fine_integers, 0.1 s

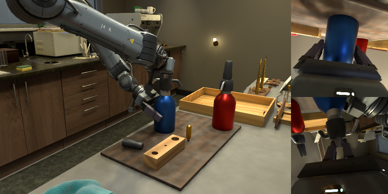R 331 60 248, 36 83 -42, -91 41 2, 24. L 330 57 82, 69 -55 -47, 63 78 1, 94. Base. Camera 181 -857 432, 7 95 -29, 100 -8 0
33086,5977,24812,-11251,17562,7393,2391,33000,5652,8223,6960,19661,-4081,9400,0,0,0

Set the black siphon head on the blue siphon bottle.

33065,5965,24531,-11250,17552,7394,4091,33021,5716,8192,6942,19665,-4109,5400,2,-3,-1
